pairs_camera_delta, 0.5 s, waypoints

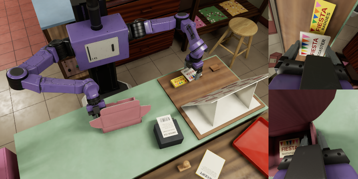R -172 183 1089, 26 92 28, -95 29 -10, 34. L 346 -104 1229, 8 55 83, -49 -71 51, 90. Base. Camera 1031, -1 -58 -82

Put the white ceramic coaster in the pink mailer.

R: position x=-1 y=+1 z=+0 rotation rx=+0.1 ry=+0.0 rz=+0.0 | L: position x=-168 y=+65 z=-87 rotation rx=-2.2 ry=-22.0 rz=-29.2 grip=-4 | base forward=+0 left=+0 turn_left=+0.0
